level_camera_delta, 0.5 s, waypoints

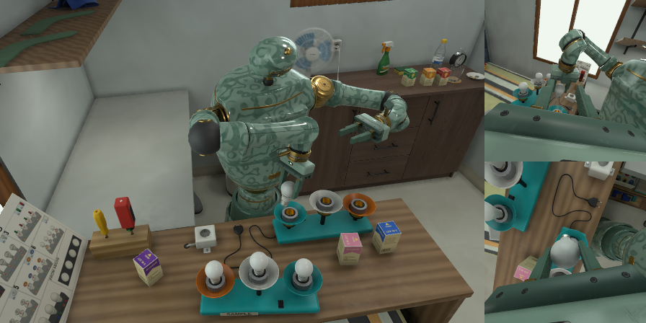R 124 717 775, -18 97 -13, -62 -1 78, 49. L 317 584 876, -88 0 -47, -47 0 88, 42. Base. Camera 949, -2 61 79, 100 3 0

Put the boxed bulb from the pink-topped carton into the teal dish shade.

R501532502520444485495 L500500500 B500500500
